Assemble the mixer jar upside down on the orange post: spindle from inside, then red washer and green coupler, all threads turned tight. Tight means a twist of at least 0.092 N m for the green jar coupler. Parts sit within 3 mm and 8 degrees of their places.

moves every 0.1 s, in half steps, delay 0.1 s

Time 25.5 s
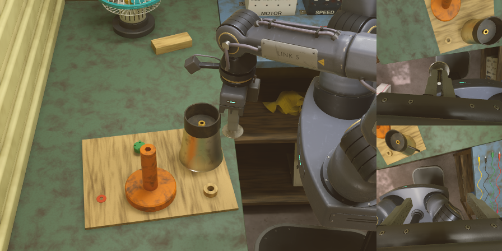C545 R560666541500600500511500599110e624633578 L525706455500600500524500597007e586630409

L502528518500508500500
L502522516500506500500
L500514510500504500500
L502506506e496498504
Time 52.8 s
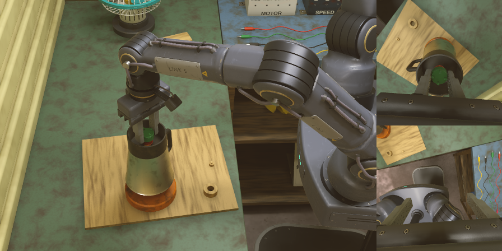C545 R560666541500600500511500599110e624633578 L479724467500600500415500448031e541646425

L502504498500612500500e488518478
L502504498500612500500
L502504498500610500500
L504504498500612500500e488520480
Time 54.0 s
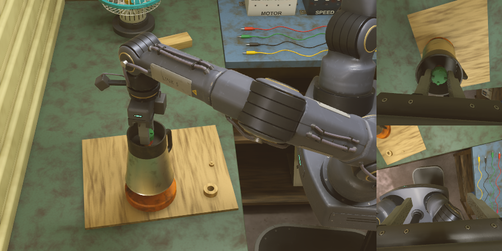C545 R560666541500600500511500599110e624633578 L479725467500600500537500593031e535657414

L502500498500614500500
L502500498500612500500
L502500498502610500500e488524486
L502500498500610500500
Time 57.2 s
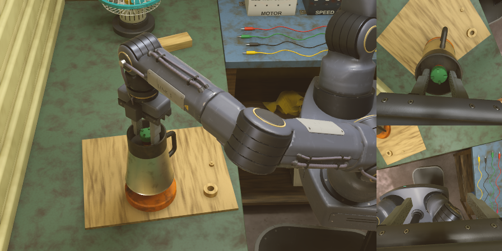C545 R559666541500600500511500599110e624633578 L479725467500600500590500457039e531666409

L504498500500388500500e506482510
L504498500500390500500
L502498498500390498500
L502498500500390498500
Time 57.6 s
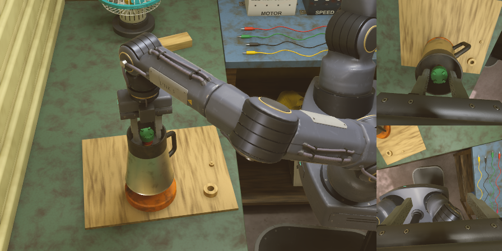C545 R559666541500600500511500599110e624633578 L479725467500600500596500529039e533662410

L502498500500390500500e508484510
L502498500500388500500
L502500500500392500500
L502498500500390500500e508482514
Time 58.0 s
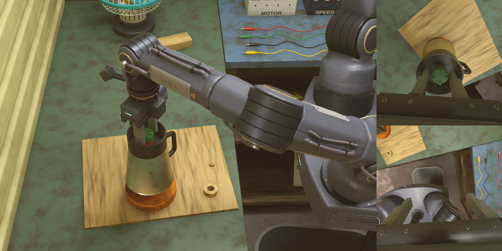C545 R559666541500600500511500599110e624633578 L479725467500600500543500590039e535658413

L504498500500390500500
L502498500500390500500
L502498500500388500500e506484516
L502498500500390500500
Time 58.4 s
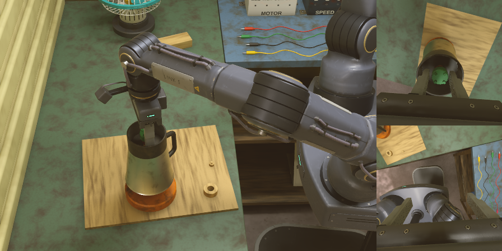C545 R560666541500600500511500599110e624633578 L479725467500600500453500588039e538653417

L502500500500388500500
L502500502500388500500
L502498500500390500500e506488516
L502498500500390500500
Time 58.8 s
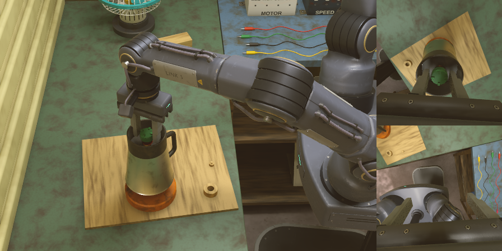C545 R560666541500600500511500599110e624633578 L479725467500600500403500525039e540649421

L502498498500388500500
L502498500500388500500
L502498500500390500500e506490516
L502498500500414500500
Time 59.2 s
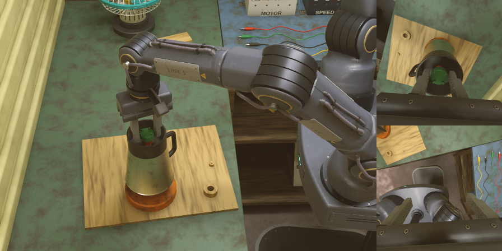C545 R560666541500600500511500599110e624633578 L479725467500600500417500444039e542646425

L502498498500458500500
hold
hold
L502500500500502500497
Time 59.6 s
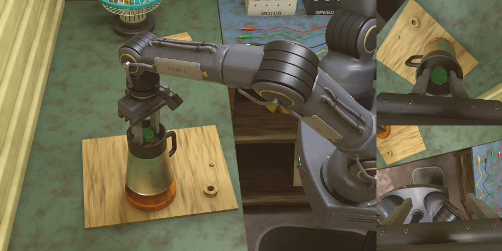C545 R559666541500600500511500599110e624633578 L479725467500600500429500429039e542645426

hold
hold
hold
hold
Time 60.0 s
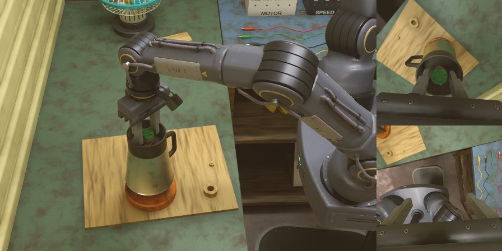C545 R559666541500600500511500599110e624633578 L479725467500600500429500430036e542646426

L502498498500500500497
hold
L502498500500500500497
hold
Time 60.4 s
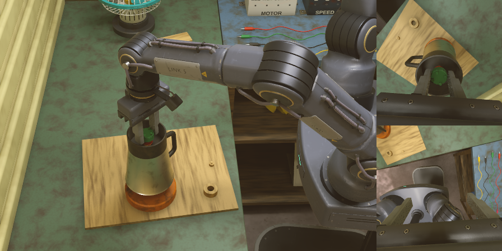C545 R559666541500600500511500599110e624633578 L479725467500600500429500430030e542646426

L502498500500500500497
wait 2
L502498500500524500500
L502498500500570502500
L502498500502600500500
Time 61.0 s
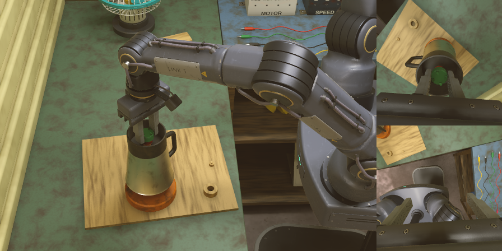C545 R559666541500600500511500599110e624633578 L479725467500600500424500435030e542646426

L502498500502610500500e488518476
L502498500500608500500
L504498500500610500500
L504498500502610500500
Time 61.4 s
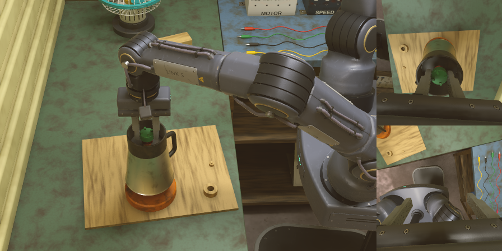C545 R559666541500600500511500599110e624633578 L479725467500600500402500519030e540649421

L504498498502610500500e490520478
L504498498500610500500
L502498498500610500500
L502498498500610500500e488520484
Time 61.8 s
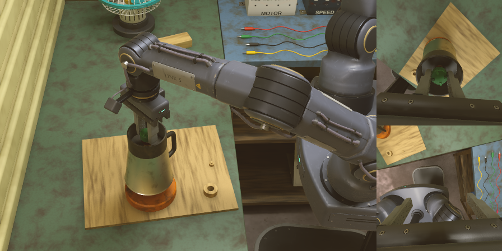C545 R559666541500600500511500599110e624633578 L479725467500600500440499580030e538652418

L504498498500612500500
L504498498500608500500
L502498498500608500500e488522486
L502500498500612500500
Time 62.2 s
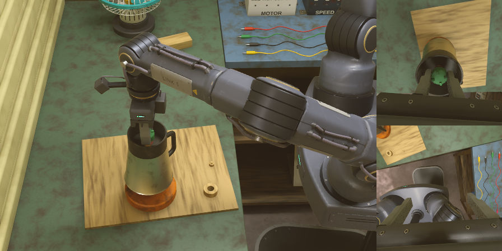C545 R559666541500600500511500599110e624633578 L479725467500600500518500598030e536656414

L502500498500610500500
L502500500500610502500e488524486
L502500498500612502500
L502500498500612500500
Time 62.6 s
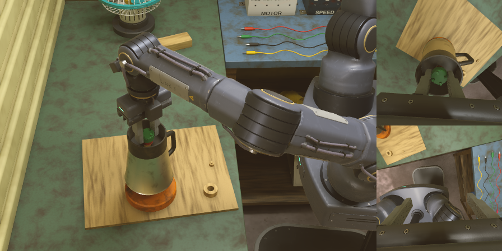C545 R560666541500600500511500599110e624633578 L479725467500600500585500553030e534661411

L502500498500612500500e488524490
L502500500500610500500
L502500498500612500500
L502500498500612500500e490524492
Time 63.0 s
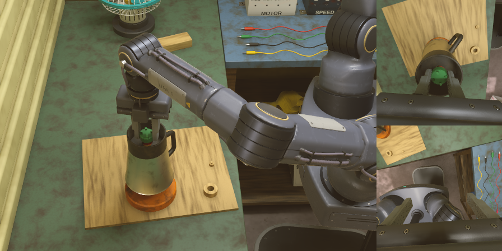C545 R559666541500600500511500599110e624633578 L479725467500600500593500462030e531666409

L502500498500610500500
L502498498500610500500e490526492
L502498498500610500500
L502498498500610502500
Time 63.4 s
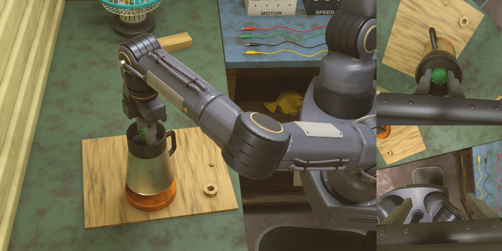C545 R560666541500600500511500599110e624633578 L479725467500600501544500410030e530670407

L502498498500612502500e490522496
L502498498500586500500
L502498498500540500500
hold
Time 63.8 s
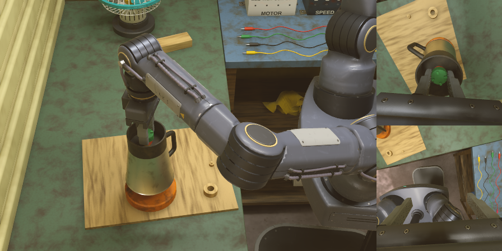C545 R559666541500600500511500599110e624633578 L479725467500600501469501405030e528674406

hold
L502498500498500500508
hold
hold
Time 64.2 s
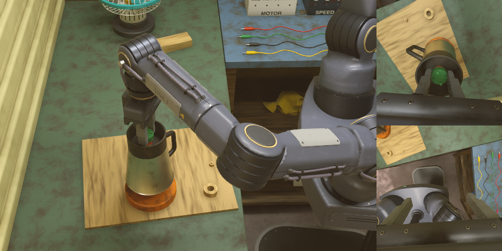C545 R560666541500600500511500599110e624633578 L479725467500600501464501407030e528674406

hold
hold
hold
L502500500500492502500
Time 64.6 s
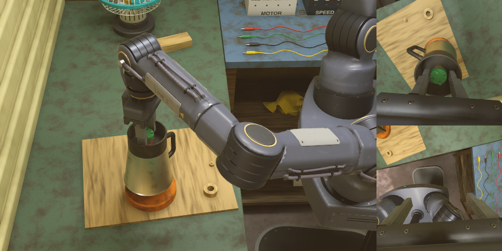C545 R559666541500600500511500599110e624633578 L479725467500600500465500406038e528674407

L502500500500454500500
L502498498500412500500e504488504
L502498500500394500500
L502498500500390500500
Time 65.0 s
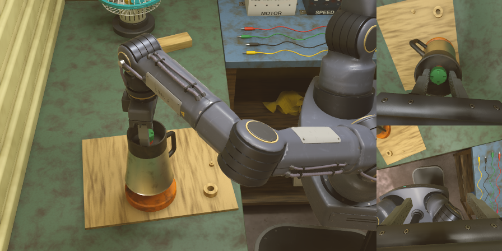C545 R559666541500600500511500599110e624633578 L479725467500600500498500400038e528673407

L502498500500390500500e508480506
L504498500500390500500
L504498498500388500500
L502498500500390500500e506482508
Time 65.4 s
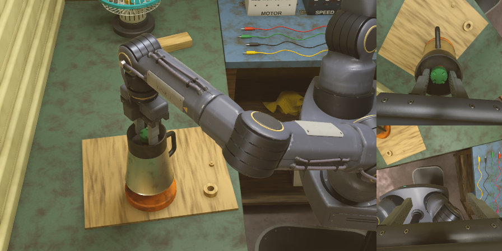C545 R559666541500600500511500599110e624633578 L479725467500600500573500432038e531668408

L502498500500388500500
L502500500500390498500
L502498500500390498500e508482510
L502498500500392500500
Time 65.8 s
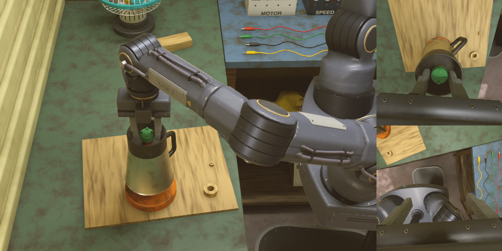C545 R559666541500600500511500599110e624633578 L479725467500600500600500509038e533663410

L504498500500390500500
L504498500500390500500e508482512
L502498500500388500500
L502498500500390500500
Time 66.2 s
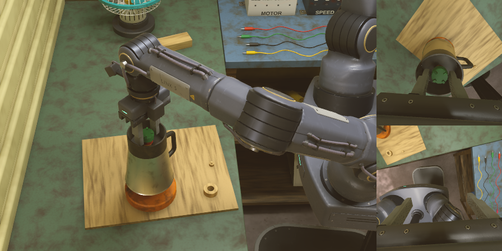C545 R560666541500600500511500599110e624633578 L479725467500600500560500580038e535658412

L502498500500388500500e508484514
L502500500500392500500
L502500500500388500500
L502498500500388498500
